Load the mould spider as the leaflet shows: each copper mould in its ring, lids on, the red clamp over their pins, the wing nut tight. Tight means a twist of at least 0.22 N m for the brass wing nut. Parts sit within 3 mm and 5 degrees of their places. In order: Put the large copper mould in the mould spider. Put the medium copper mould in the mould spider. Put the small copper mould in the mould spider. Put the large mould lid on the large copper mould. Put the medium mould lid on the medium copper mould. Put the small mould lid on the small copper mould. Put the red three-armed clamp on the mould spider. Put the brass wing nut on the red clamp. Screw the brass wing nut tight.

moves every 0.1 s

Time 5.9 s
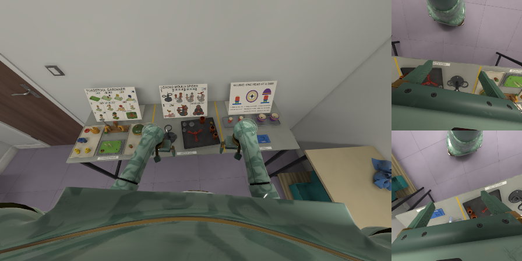C557 R549661319500600499400500507110e555612248 L456670322500600500400500507110e436613253

hold
B501500501
B503501504
R500500500 L500500500 B507503508
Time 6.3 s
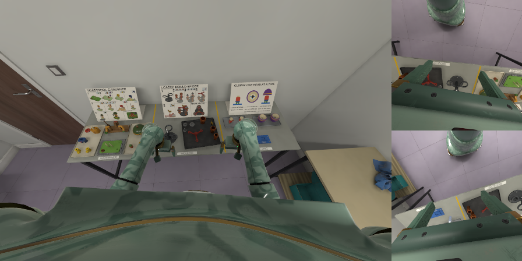C557 R548661319500600500400500507110e555612248 L456670322500600500400500507110e436613253

B511504512
B514505517
B517506521
B520508523
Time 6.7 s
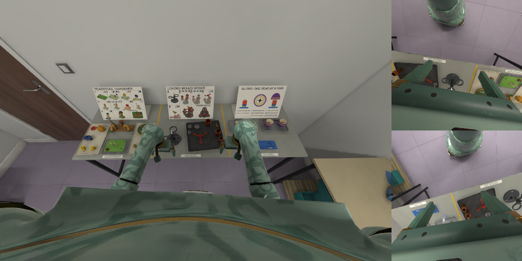C557 R549661319500600499400500507110e555612246 L456671322500600500400500507110e436613252

B523509526
B526510530
B528510533
B529511534
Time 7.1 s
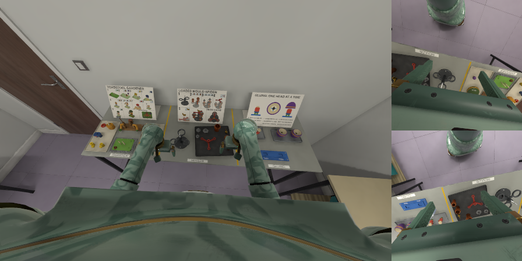C557 R549661319500600499400500507110e555612245 L456671322500600500400500507110e436613252

B530512536
B531512537
B533512538
B533513538
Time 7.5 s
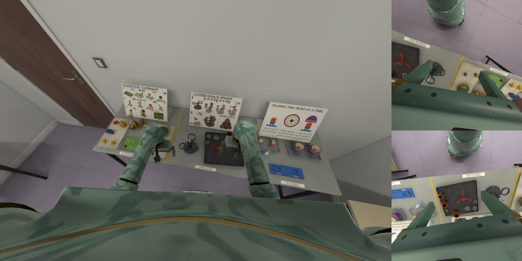C557 R549661319500600499400500507110e555612245 L456670322500600500400500507110e437613252

B532513538
B531512537
B531511536
B529511534
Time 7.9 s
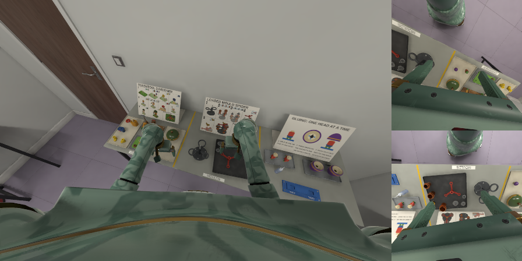C557 R549661319500600499400500507110e555612245 L456671322500600500400500507110e437613252

B527511531
B525510529
B523508527
B520507523
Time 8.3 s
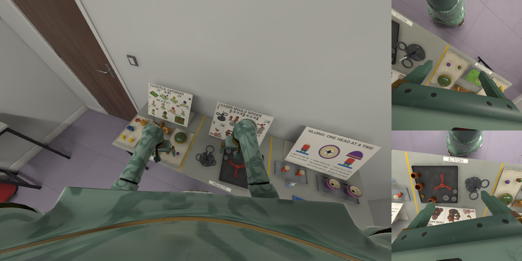C557 R549661319500600499400501507110e555612246 L456671322501600500400501507110e437613252

B517506519
B513505516
B510504512
B507502508
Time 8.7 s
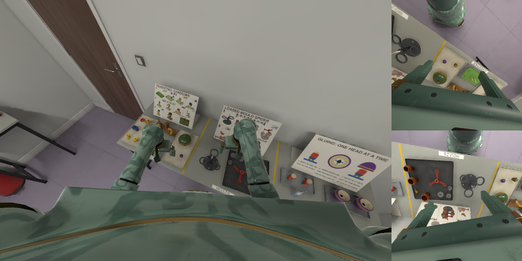C557 R549661319500600499400500507110e555612247 L456671322500600500400500507110e436613252

hold
hold
hold
hold
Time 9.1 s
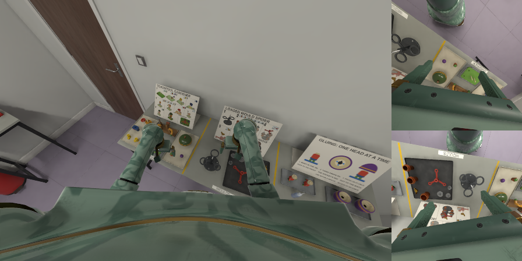C557 R549661319500600499400500507110e554612248 L456670322500600500400500507110e435613253

hold
hold
hold
hold
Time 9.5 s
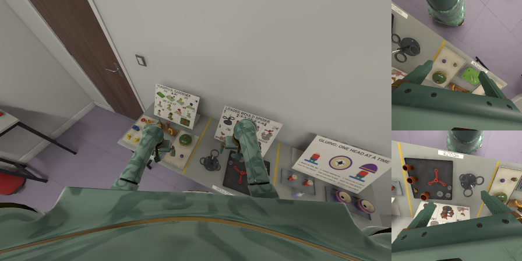C557 R549661319500600499400500507110e555612247 L456671322500600500400500507110e436613252

hold
hold
hold
R509497502500500500464 L496496494
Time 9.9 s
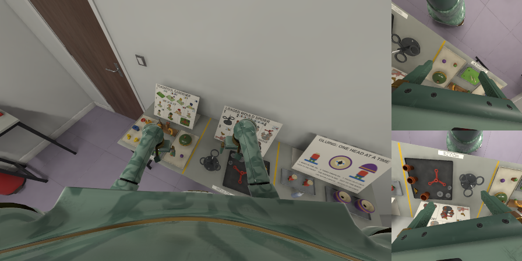C557 R549661319500600499400500507109e555612247 L456670322500600500400500507110e436613253

R521494505 L492491487
R535490507 L487485477
R546486509 L482482469
R551484512 L478487465
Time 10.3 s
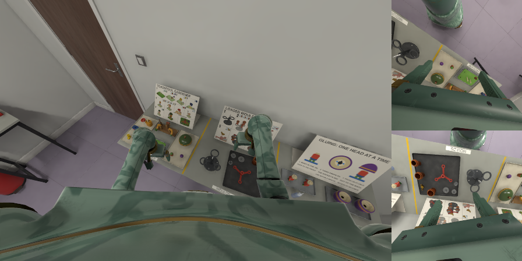C557 R565656323500600499400500507074e560611251 L449664312501600500400501507110e434614243

R553484513 L478496465
R553485513e529493516 L484506475
R553485513 L490512485
R555484513 L496509494
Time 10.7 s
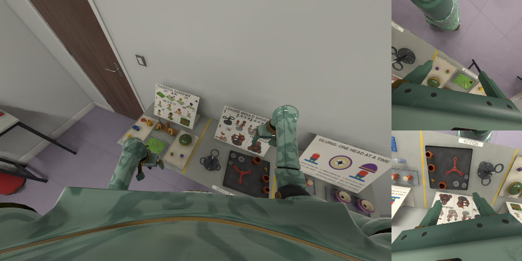C557 R588649328500600499400500507074e571608258 L443666302501600500400501507110e428613232

R554484513 L499503498
R553484512
R549486511
R538489509
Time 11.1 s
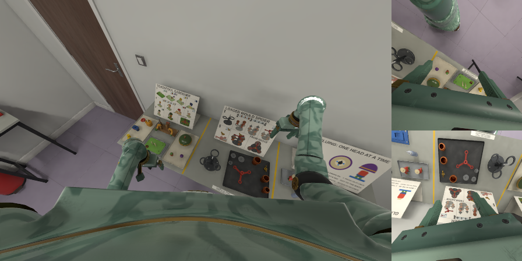C557 R609643333499600499400500507074e583601265 L443667302500600500400500507110e428613232

R527492506501500499500
R513496503
hold
hold
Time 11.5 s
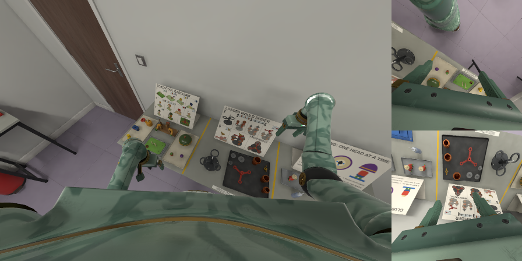C557 R614642334500600500400500507074e588598267 L443667302500600500400500507110e428613232

hold
R500500500 L500500500
R501502500 L500502500
R501505500e500505500 L500505500e500505500
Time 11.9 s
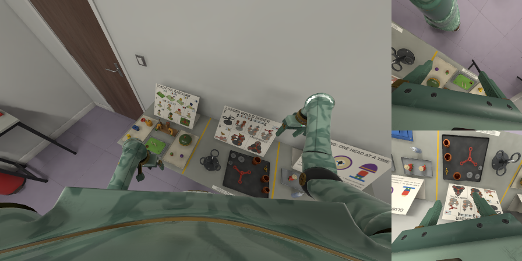C557 R615642334500600500400500507074e588598267 L443667302500600500400500507110e428613232

R500509499e499510500 L500509499e502510499
R499512499e499514501 L500513499e504514499
R499516500e499517501 L500516500e504517499
R500520500e499520501 L500520500e504520499
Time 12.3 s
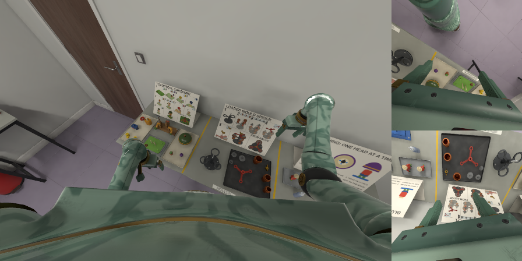C557 R614642334500600500400500507074e588598267 L443667302500600500400500507110e429612231

R500523500e499521500 L500523500e503521499
R500526500e500521500 L500526500e502521500
R500525500e499521500 L500525500e502521500
R500521499e499521500 L500521499e502521499
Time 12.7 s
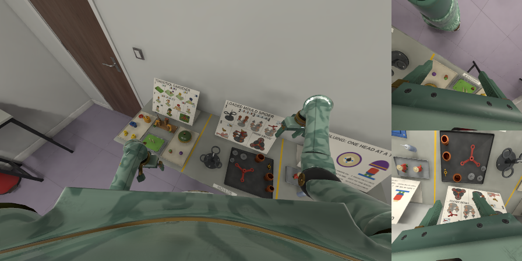C557 R615644334500600500400500507074e588598267 L443669302500600500400500507110e430612231

R499519500e499521500 L500519499e502520499
R499520500e499521500 L500520500e502521500
R500521500e499521501 L500521500e502521500
R500519500e499521501 L500519500e503521500
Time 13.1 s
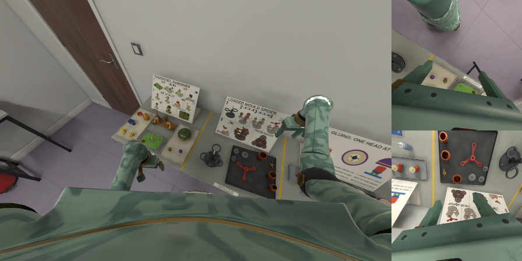C557 R614644334500600500400500507074e587598267 L443669302500600500400500507110e431612231

R500520500e499521500 L500520500e503521499
R500520499e499521500 L500520500e502521500
R500519499e499521501 L500519499e502521500
R500520500e499521501 L500520500e502521499
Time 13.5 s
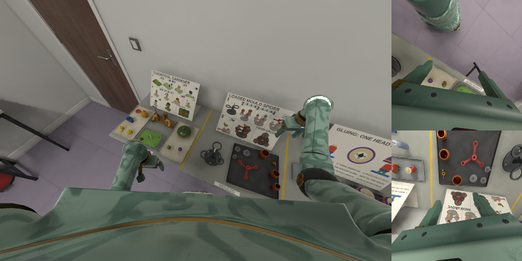C557 R614644333500600500400500507074e587598267 L443669302500600500400500507110e432612230

R500521500e499521501 L500521500e502521500
R500520499e499521501 L500520500e502521500
R500519499e499521501 L500519499e503521499
R500521500e500521501 L500521499e502521499
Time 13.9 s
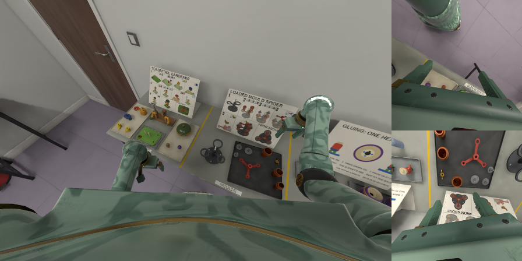C557 R614644333500600500400500507074e586598267 L443669301500600500400500507110e433612230

R500521500e499521501 L500521500e502521500
R500520500e499521501 L500520500e503521500
R500521500e499521501 L500521500e503521500
R500520499e499522501 L500521499e502521500
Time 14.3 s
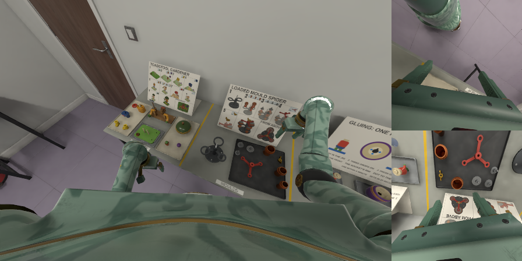C557 R614644332500600500400500507074e586599266 L443669301500600500400500507110e434612229

R500521499e499522501 L500521500e502521500
R500520500e499522502 L500520500e503521500
R500520500e498522502 L500520500e503521500
R500520500e498522502 L500520499e503521500
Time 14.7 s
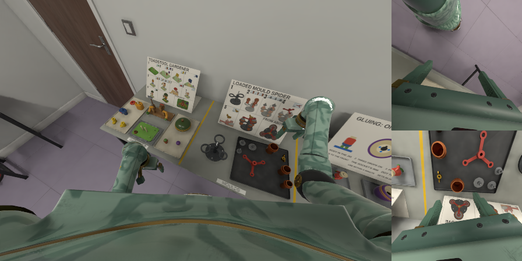C557 R614644331500600500400500507074e585599266 L443669300500600500400500507110e435612228

R500521500e499522501 L500521499e503521500
R500520500e499522502 L500520500e503521500
R500520499e498523502 L500520500e503521500
R500521499e497523502 L500521500e503521500
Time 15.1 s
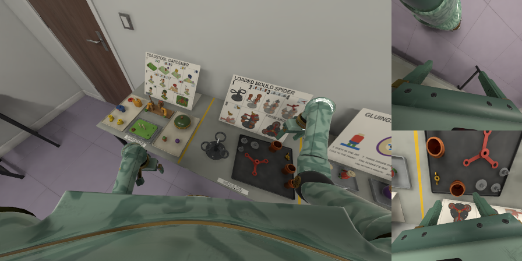C557 R614644330500600500400500507074e584600265 L443669298500600500400500507110e436612227

R500521500e498522502 L499521500e504521500
R500520500e498522502 L499520500e504521500
R500519500e497523503 L500519500e505521500
R499517500e495523504 L500518499e507521500
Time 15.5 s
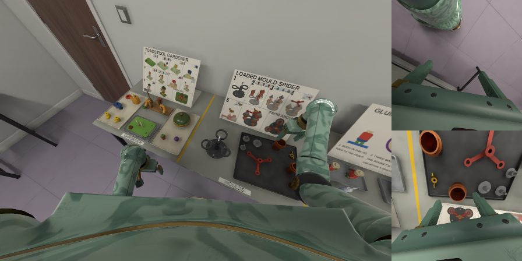C557 R614643328500600500400500507074e583600264 L442668297500600500400500507110e437612225

R500514500e494522505 L500514499e508520499
R500510499e495516504 L500510500e507514500
R500506499e496508503 L500507500e506508500
Re497502502 Le504502500
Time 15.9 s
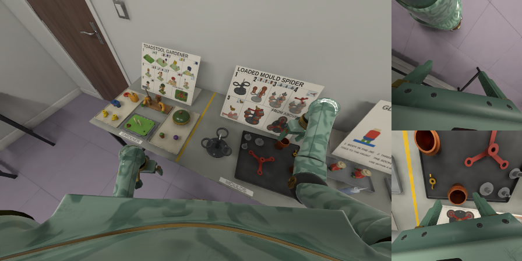C557 R614641327500600500400500507074e581602264 L442667295501600500400501507110e440613223

hold
L500500500
hold
hold
R499508501
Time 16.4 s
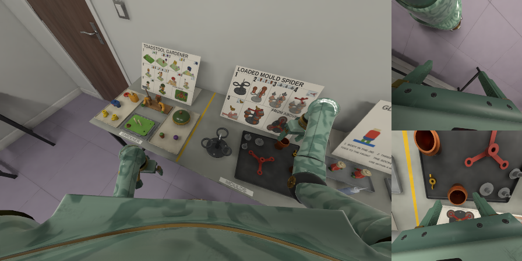C557 R614642327500600500400500507074e580602265 L442667296500600500400500507110e441613224

R499516503500500501500
R499517503
R500513501
R499507500
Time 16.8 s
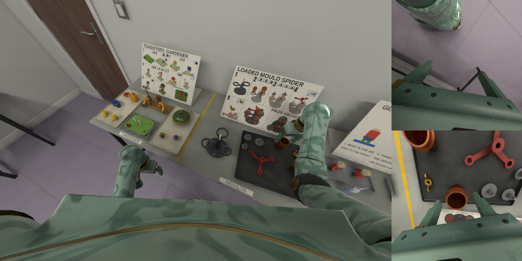C557 R614648328499600500400499507074e582602264 L442667296500600500400500507110e441613223

hold
R500500500
R500500500500500500460
R500500500500500500460
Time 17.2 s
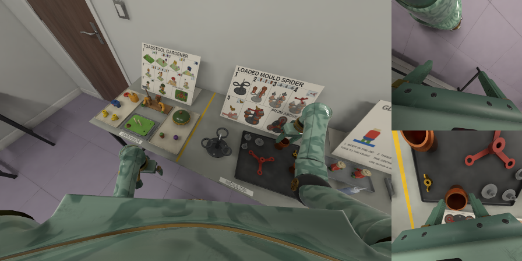C557 R614649328499600500400499507047e582602263 L442667296500600500400500507110e441613224

R500500500500500500460
R500500500500500500490
R500500500500500500490
R500500499500500500490
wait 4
R500500500e507499497
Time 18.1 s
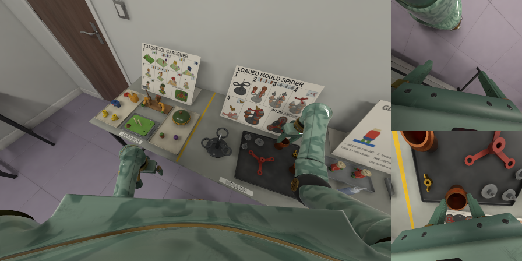C557 R614649328499600500400499507047e582602263 L442667296500600500400500507110e441613224

Re519497492
Re527495489
R499500500e530492488
Re532488489
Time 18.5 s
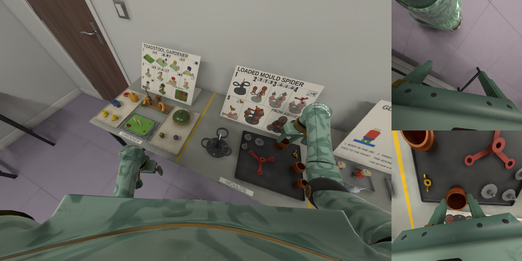C557 R614649328500600500400500507047e592600260 L442667296500600500400500507110e441613224

Re531485491
R499500500e530483494
R499500501500499500500e529482496
R499500500e527480497
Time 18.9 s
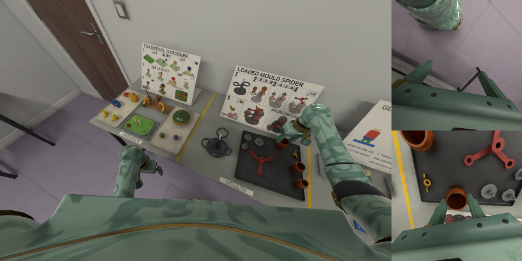C557 R614649328500600500400500507047e605593257 L442667296500600500400500507110e441613224

R499500500e524479499
Re521478500
R499493499
R497485500
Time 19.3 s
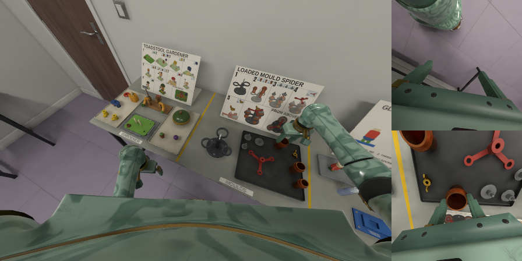C557 R613648328500600500400500507047e613585256 L442667296500600500400500507110e441613224

R485478502
R470475504
R460474507e500493512
R456474508e497493516
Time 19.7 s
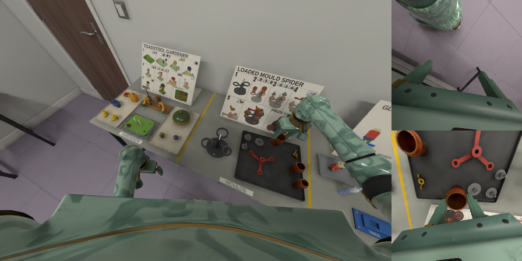C557 R603639330500600500400500507047e614583259 L442667296500600500400500507110e441613224

R454478509500500500500
R452482509
R451488510
R450493510
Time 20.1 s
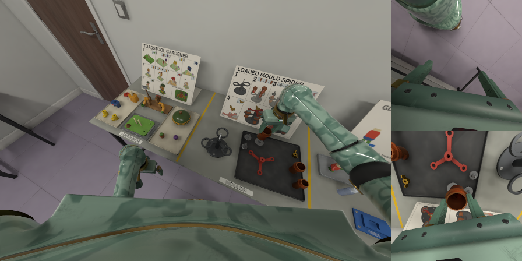C557 R583632334501600500400501507046e609583267 L442667296500600500400500507110e441613224

R449495510
R450493510
R450492509e470503522
R450491508e469503521
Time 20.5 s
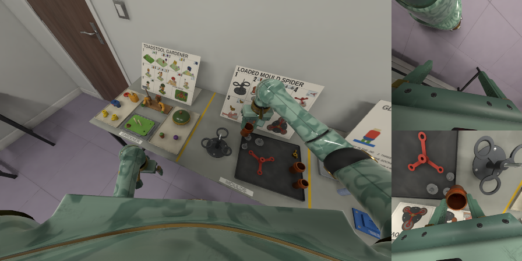C557 R562630339501600499400501507046e597584277 L442667296500600500400500507110e441613223

R450490508
R452490508
R458491507
R466493505
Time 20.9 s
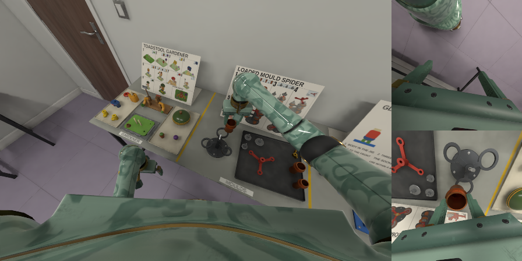C557 R542626342501600499400501507046e585583286 L442667295500600500400500507110e441613223

R481500503
R493506501
R500507499
hold
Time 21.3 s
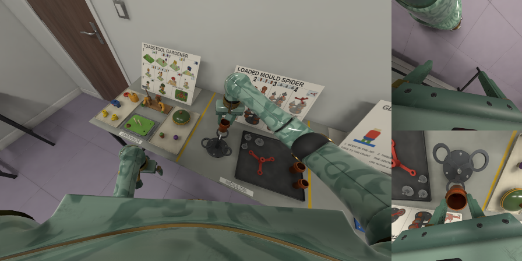C557 R536628343500600500400500507046e580583287 L442667295500600500400500507110e441613223

hold
hold
R500499500
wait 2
R501506499
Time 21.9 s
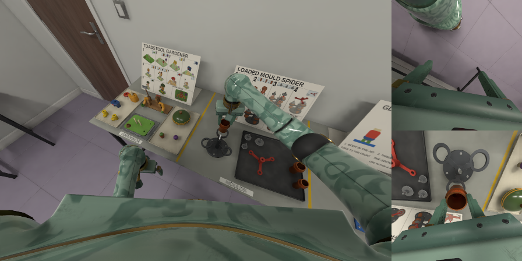C557 R537628343500600500400500507046e580583287 L442667296500600500400500507110e441613223

R502514499
R502520499
R501522499
R500524499
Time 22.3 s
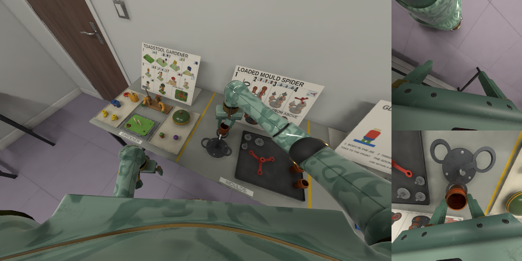C557 R538636343501600500400501507046e579586285 L442667295500600500400500507110e441613223

R499524499
R499519499
R500513499
hold
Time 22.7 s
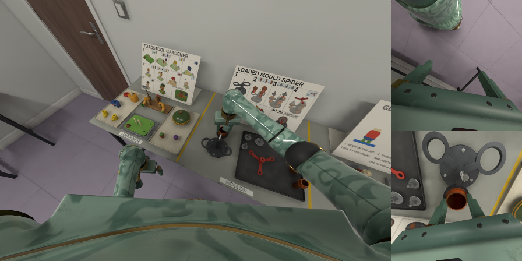C557 R537645343501600500400501507046e577589283 L442667295500600500400500507110e441613223

R500501500
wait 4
R500498499
hold
R500498499
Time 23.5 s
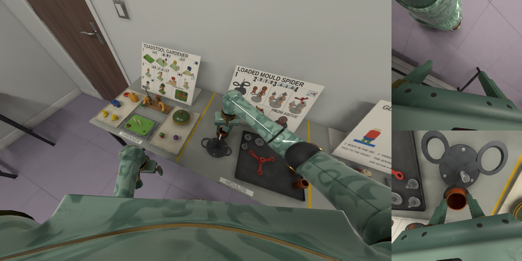C557 R537645343500600500400501507046e577589283 L442667296500600500400500507110e441613223

hold
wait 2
R500499500500500500516
hold
hold
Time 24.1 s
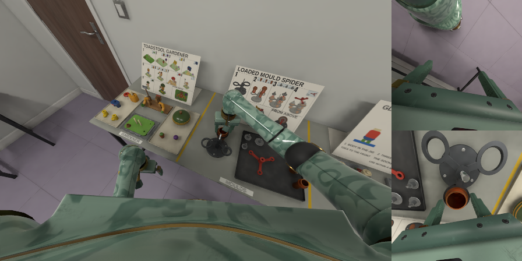C557 R537645343500600500400500507062e577589283 L442667296500600500400500507110e441613223

hold
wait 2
R501496499500500500504
R504490497
R514487492e515502492
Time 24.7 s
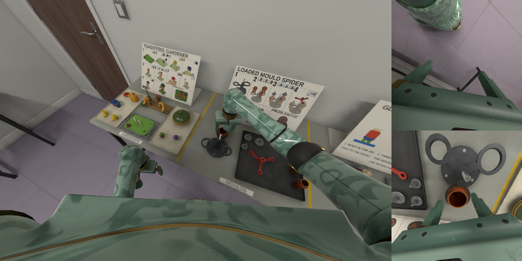C557 R539642342500600500400501507066e579589283 L442667296500600500400500507110e441613223

R529488484
R540490478
R545492475500500501500
R546493474
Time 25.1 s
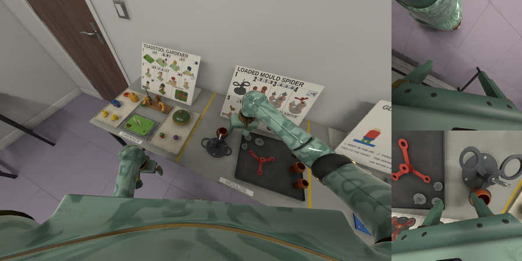C557 R555638333499600501400499507066e593589274 L442667296500600500400500507110e441613223

R546493474
R546494475
R546496475
R547499473e532489466
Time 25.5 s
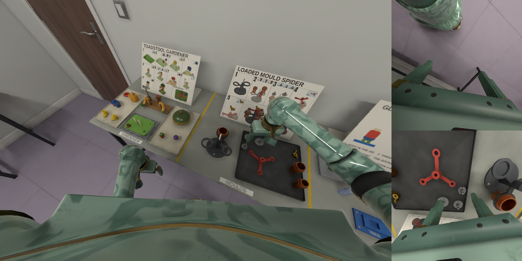C557 R575636322499600501400499507066e610585261 L442667296500600500400500507110e441613223

R546503473
R545506474
R545508474
R545507474
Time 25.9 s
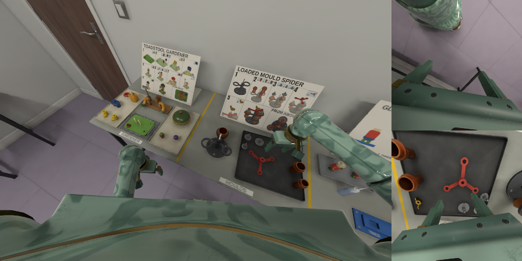C557 R594639310499600500400499507066e622579246 L442667296500600500400500507110e441613224

R545505474
R545503474
R544501475
R539501479e513473481
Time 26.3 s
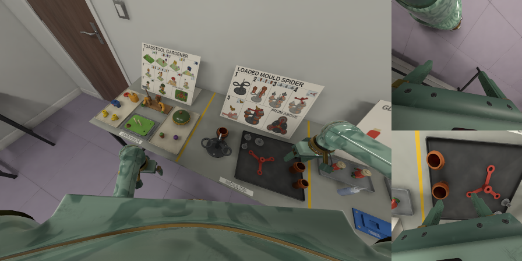C557 R613640299499600501400499507066e631567233 L442667296500600500400500507110e441613224

R530501483
R518501489
R508502495
hold
